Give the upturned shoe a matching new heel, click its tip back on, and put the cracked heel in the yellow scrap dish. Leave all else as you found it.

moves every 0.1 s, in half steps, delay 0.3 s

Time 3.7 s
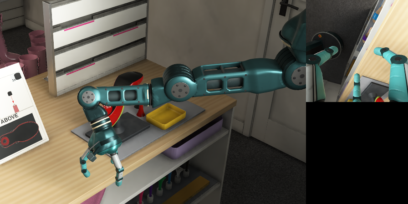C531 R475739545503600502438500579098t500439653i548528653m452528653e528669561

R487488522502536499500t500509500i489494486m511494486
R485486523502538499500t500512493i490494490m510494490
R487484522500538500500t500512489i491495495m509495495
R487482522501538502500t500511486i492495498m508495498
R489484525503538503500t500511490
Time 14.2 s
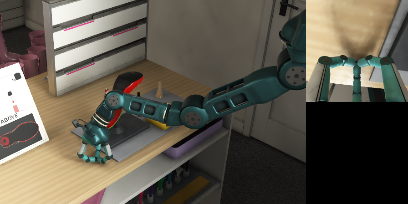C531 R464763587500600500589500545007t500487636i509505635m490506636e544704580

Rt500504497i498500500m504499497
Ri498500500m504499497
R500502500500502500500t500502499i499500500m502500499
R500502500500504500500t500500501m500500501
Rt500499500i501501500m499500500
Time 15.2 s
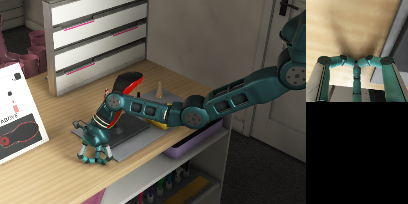C531 R464764587500600500590500544009t500485636i510506635m489506636e545705580

R500490500t500497501i509505502
R503472500501500504500i507504502
R507456496502500512500t500501500i504502502
R516446494504500523500
R523442493505500530500i500500501
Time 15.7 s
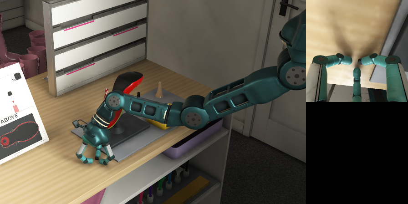C531 R464762587499600500589501545026t500478637i519511636m483510636e545705580

R525440495506498535500i499499500
R521440498506498535500i498499499
R523438499506500535500i497499499
R524432503507500536500
R523422509507498536500i497499499
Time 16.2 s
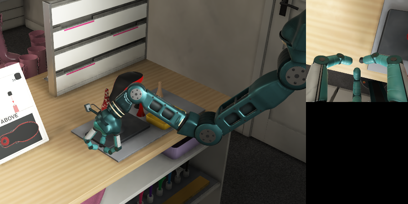C531 R468747586474596504586522546027t500479637i521512638m482510636e557719578

R523410518508498528500
R520404527506500513500
R513404537503500497500i499499500
R504412549502500480500
R498426557500500469500
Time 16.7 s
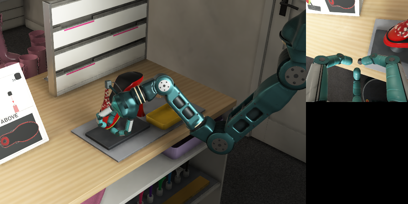C531 R474725589446584510576543549025t500479637i518510636m482510636e568727577

R493444560496500464500
R489458559495500463500
R487470558495500463500
R484482558492500465500
R481492558491500468500
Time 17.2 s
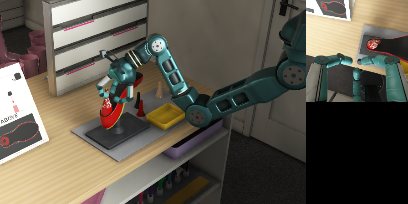C531 R475705603467594509584525549024t500479637i517510636m482510636e551709589

R481502552492500472500
R485510541493500480500
R491512526497500490500
R496506511
R498502501500500500500i501500500
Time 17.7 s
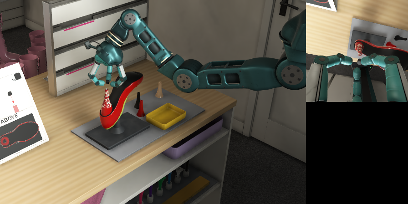C531 R471703618497600501588502548024t500479637i517510636m482510636e539683600

hold
hold
hold
R501518502
R501536502
R500544500
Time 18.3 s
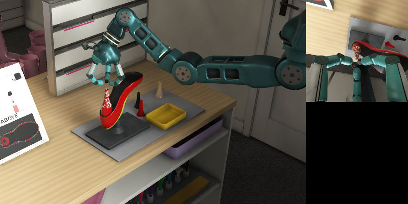C531 R471704620500600500588500548024t500479637i518510636m482510636e538677602

R500540500
R500532500
R499522498
R500510497
hold
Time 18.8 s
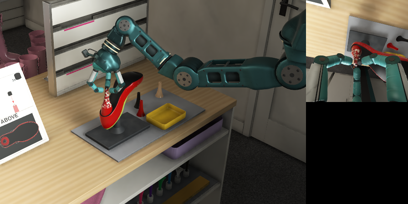C531 R471712620500600500588500548025t500479637i519511637m482510636e540682602

Ri498499500
hold
Ri497498499
hold
Rt500503500i498499499m502499500
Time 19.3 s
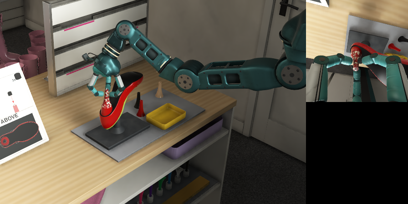C531 R471715620500600500588500548026t500479637i519511637m482510636e540684601

Rt500505500i499499499m504497500
hold
Rt500504500m504497500
Rt500504500m504497500
Rt500501500m504497500
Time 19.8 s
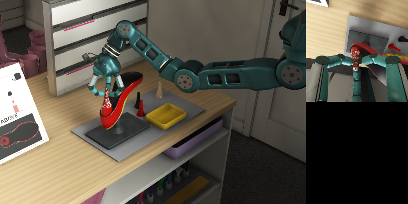C531 R471715620500600500588500548023t500482637i519511637m484509637e540684601

Rm501500499
Rt500501498i495497497m503498497
Rt500504497i493496496m505497496
Rt500505496i491495495m506496495
R499496498t500505497i492495495
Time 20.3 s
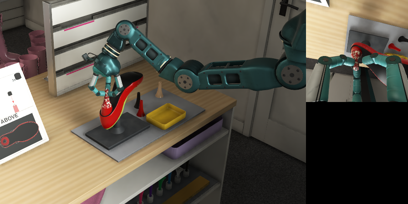C531 R471715620500600500588500548018t500485637i520511637m488507637e540684601

R499478498t500503498i493496496m505497496
R499458498i494496496m504498497
R502446499
R502440499t500502499
R499438498i494496497
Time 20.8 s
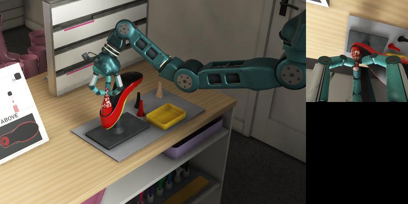C531 R471713620500600500588500548016t500486636i519511637m489507636e540683601

R503440500501500502500
R520448517504504507500
R539460537506508516500
R557472552509514523500
R568480555512518527500t500504498i494496496m505497497
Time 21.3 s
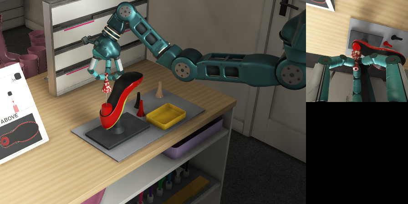C531 R471698620499600501588500548016t500485636i519511637m488507636e537673603

R569486554513518528500t500504497i493495495m506496496
R568490550515520530500
R571494550515524527500i493495495
R574500553512526524500i493495495
R580508558511528522500t500504498i493495495
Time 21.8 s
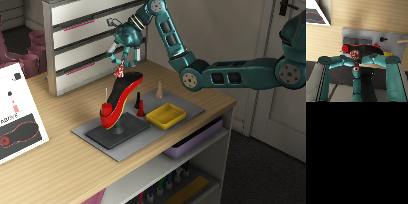C531 R485690633478597512591516537016t500486636i519511637m488507636e548689610

R586516561507530518500
R584532560501534510500t500503498i493495496
R581548555494534502500i494496496m505497496
R570562548486532496500i493495496m506496496
R556574542481530490500t500502499i495496496m504497497
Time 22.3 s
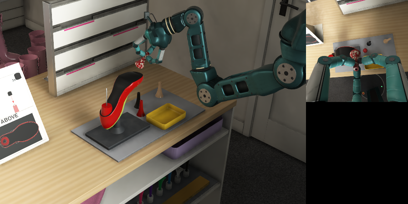C531 R506690649462587530592535517016t500486636i519511637m488507636e564706614

R541578530477528485500i495496496
R531580524475526482500i495496496
R520580517475522482500t500503499i494496496
R514580514473520481500
R511580509473518481500t500503498i494495496m505497496
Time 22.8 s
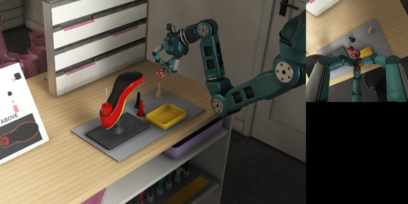C531 R524708661475593527594530484016t500485636i519511637m488507636e576715614

R505578506477516482500t500504498i493495495m506496496
R503566503483512486500i492495495
R501552502488508489500i492495495
R500528500i492495495m507496495
Rt500502499i495496497m504497497
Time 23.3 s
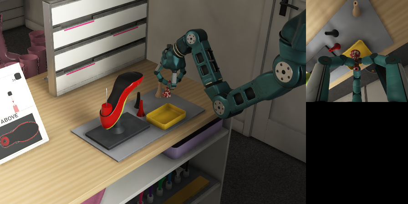C531 R528730664495600506592507462016t500486636i519511637m488507636e577716613

Ri495496497
Ri495496497
R500504500i495496496
R500520500
R500538500500502500500
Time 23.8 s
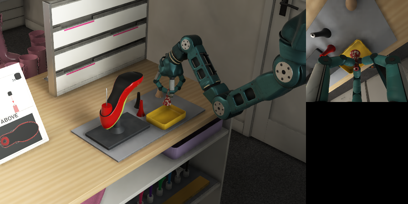C531 R528737664500600500591500458016t500486636i519511637m488507636e577716613

R500546500
R500546500
R500536500
R500522500
R500510500
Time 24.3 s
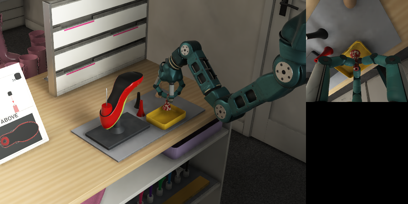C531 R528744664500600500591500458016t500486636i519511637m488507636e579719610

hold
Rt500503498i494495496m505497496
Rt500504498i494495496m506496496
Rt500503498i495496497m505497497
Rt500501499i498499499m502499499
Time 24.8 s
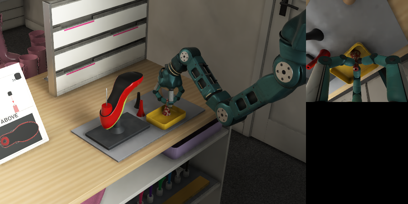C531 R528749664500600501591500458016t500485636i519511636m488507636e580720609

Rt500499500i501500500m499500500
Rt500498500i501501500m499501500
Rt500498500i502501500m498501500
Rt500498500i502501500m497502500
Rt500493500i505503500m493504500
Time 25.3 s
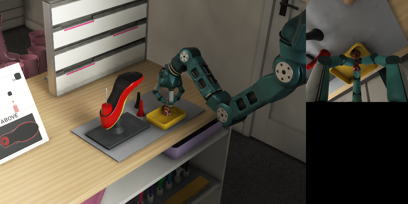C531 R528750664500600501591500458017t500485636i519511636m488507636e580720609

Rt500489501i508505501m489506501
Rt500491500i505503500
Ri502501500
Ri498499500m498501500
hold
